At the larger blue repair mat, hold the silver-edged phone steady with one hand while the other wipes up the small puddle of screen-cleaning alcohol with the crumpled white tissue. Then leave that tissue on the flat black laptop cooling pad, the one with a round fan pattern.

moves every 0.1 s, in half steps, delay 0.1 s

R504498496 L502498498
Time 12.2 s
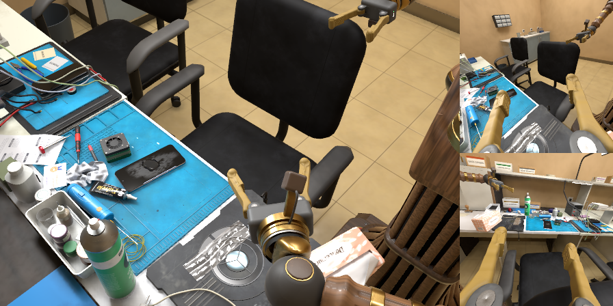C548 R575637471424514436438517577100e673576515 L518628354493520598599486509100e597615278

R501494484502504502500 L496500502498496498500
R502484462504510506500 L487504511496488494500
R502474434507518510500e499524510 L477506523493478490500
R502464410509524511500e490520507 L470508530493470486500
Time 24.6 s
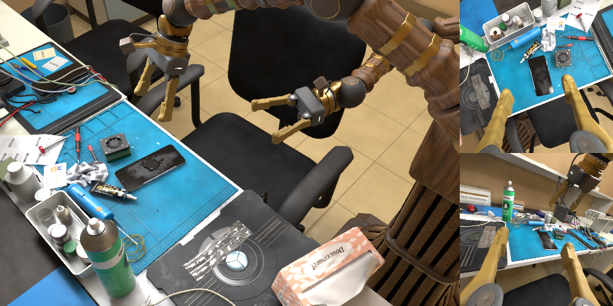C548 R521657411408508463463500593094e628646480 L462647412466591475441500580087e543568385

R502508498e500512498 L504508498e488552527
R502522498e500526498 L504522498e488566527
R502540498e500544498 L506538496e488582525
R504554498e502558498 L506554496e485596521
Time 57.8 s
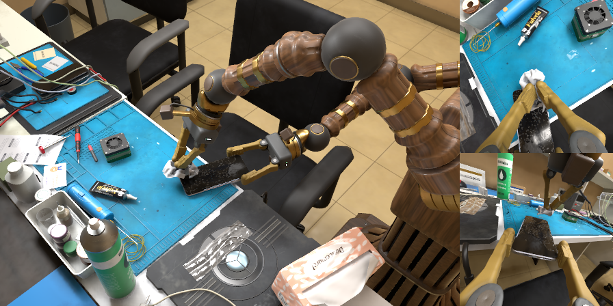C548 R507692408408509463462500593076e620675470 L474682402455587479456499590002e552588377

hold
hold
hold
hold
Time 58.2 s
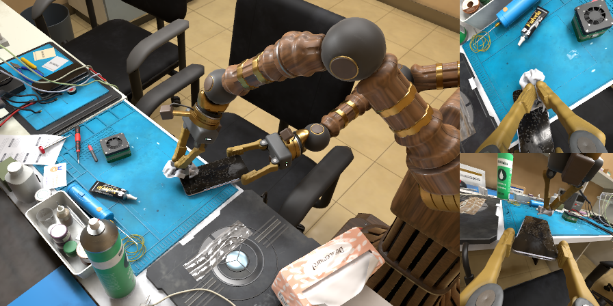C548 R507692408408509463462500593076e620675470 L474682402455587479456499590002e552588377

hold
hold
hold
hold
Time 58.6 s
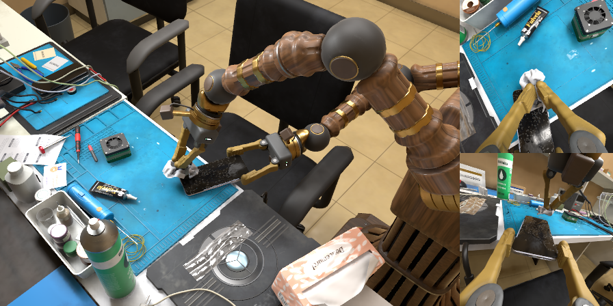C548 R507692408408509463462500593076e620675470 L474682402455587479456499590002e552588377

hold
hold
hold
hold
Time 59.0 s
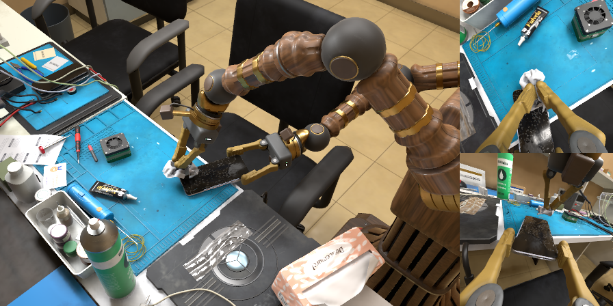C548 R507692408408509463462500593076e620675470 L474682402455587479456499590002e552588377

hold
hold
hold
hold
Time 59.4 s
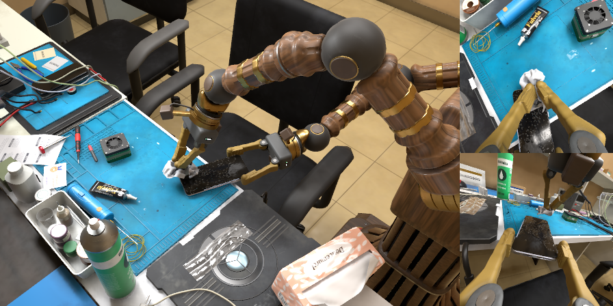C548 R507692408408509463462500593076e620675470 L474682402455587479456499590002e552588377

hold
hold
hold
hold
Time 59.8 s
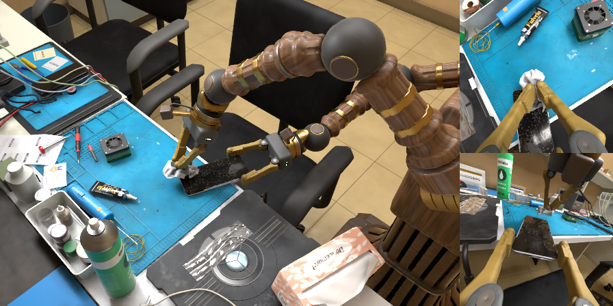C548 R507692408408509463462500593076e620675470 L474682402455587479456499590002e552588377

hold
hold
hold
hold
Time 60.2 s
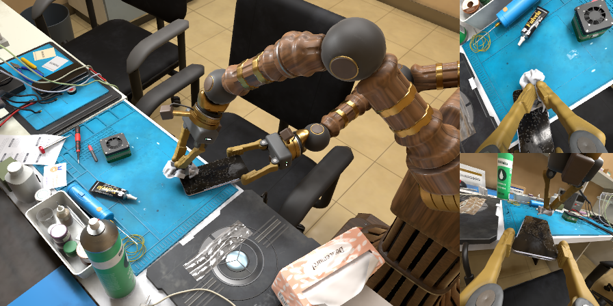C548 R507692408408509463462500593076e620675470 L474682402455587479456499590002e552588377

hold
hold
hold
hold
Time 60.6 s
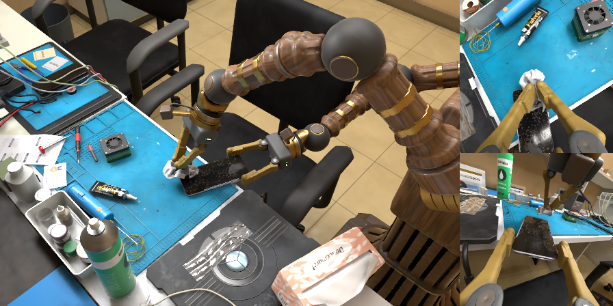C548 R507692408408509463462500593076e620675470 L474682402455587479456499590002e552588377

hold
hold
L502514498
L502530498
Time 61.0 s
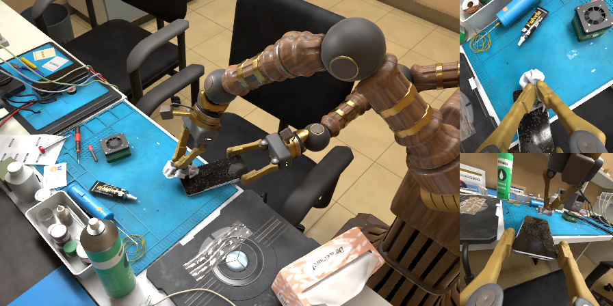C548 R507692408408509463462500593076e620675470 L474682402455587479456499590002e552588377

L502540498
L506540498498500500500
L522528505
L539514512
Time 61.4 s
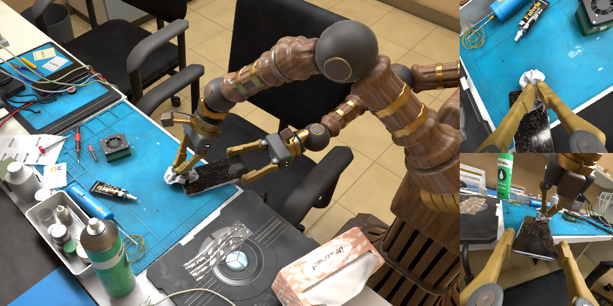C548 R507692408408509463462500593076e620675470 L474689402455587478456500590002e550591380

L555504519
L564500522
L566500524
L568498524
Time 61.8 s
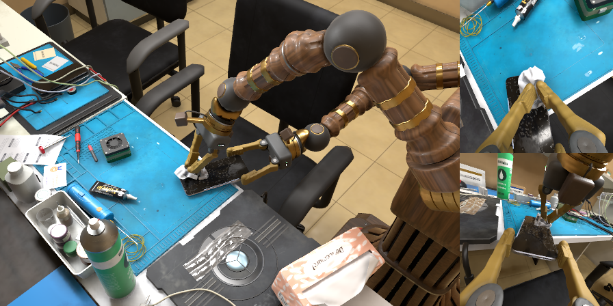C548 R507692408408509463462500593076e620675470 L483689405455586478456500590002e555588385

L568498524
L568498524
L568498524
L568500522
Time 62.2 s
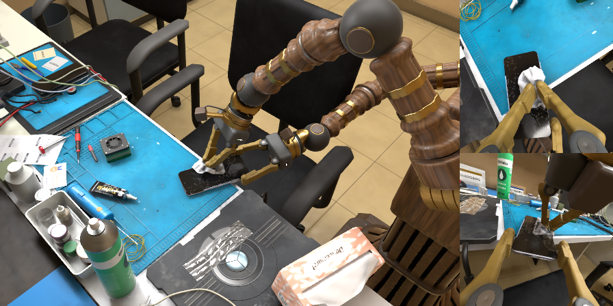C548 R507692408408509463462500593076e620675470 L493689409455586478456500590002e562584389

L568500522
L566500522
L561500520
L555500517e516510533
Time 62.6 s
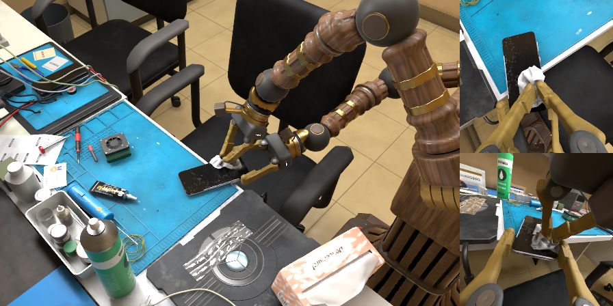C548 R507692408408509463463500593076e620675470 L503689413455586477456500590002e569582393

L544500503
R502494496 L527498486502500500500
L498500474
L468498468
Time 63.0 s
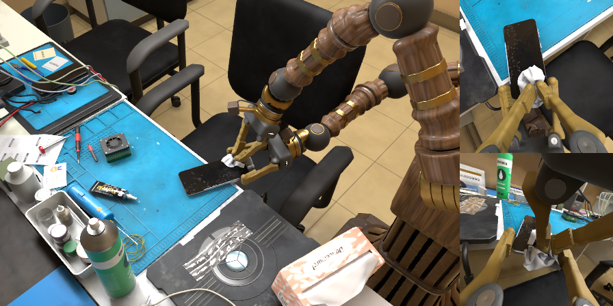C548 R507692408408509463463500593076e620675470 L508689412455586478456500590002e573581395

L446500469
L436498468
L432498468
L432498468
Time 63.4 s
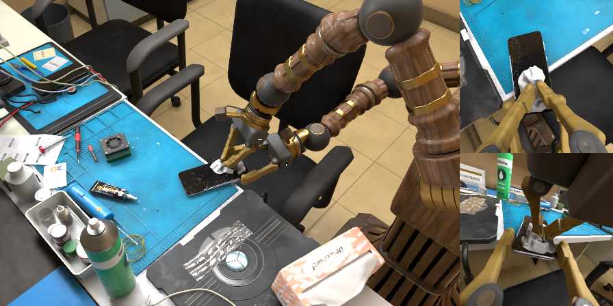C548 R507692408408509463463500593076e620675470 L499690408455587478456500590002e566582390

L430498468
L430498468
L430498468
L432498468
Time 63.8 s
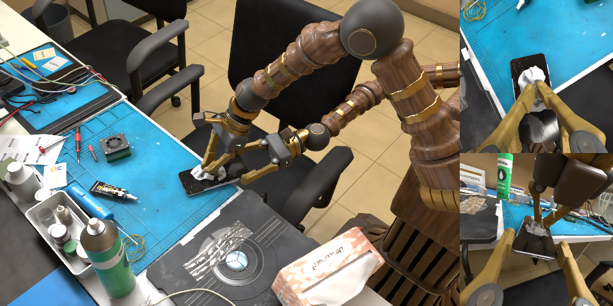C548 R507692408408509463463500593076e620675470 L487689403455587478456500590002e558585384

L438498470
L446498473
L463498482
hold
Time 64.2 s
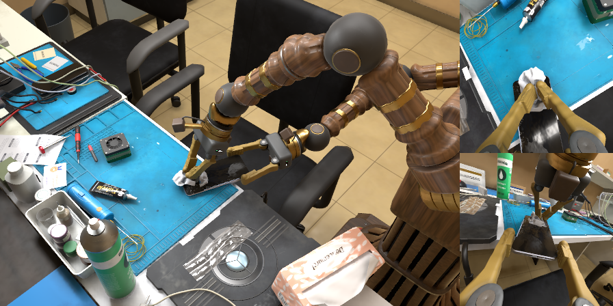C548 R507692408408509463463500593076e620675470 L478689399455587478456500590002e552589380

hold
hold
hold
hold
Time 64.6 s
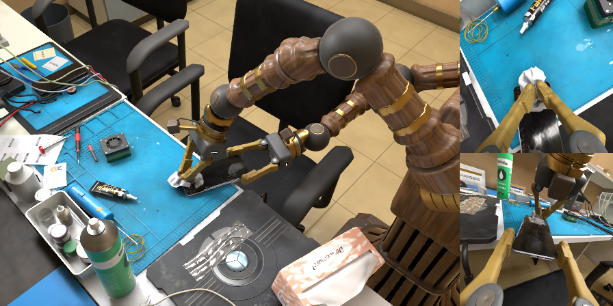C548 R507692408408509463462500593075e620675470 L477689399455587478456500590002e552589379

hold
hold
hold
hold
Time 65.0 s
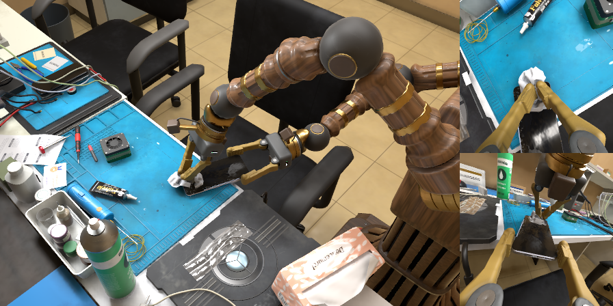C548 R507692408408509463462500593075e620675470 L477689399455587478456500590002e552589379

hold
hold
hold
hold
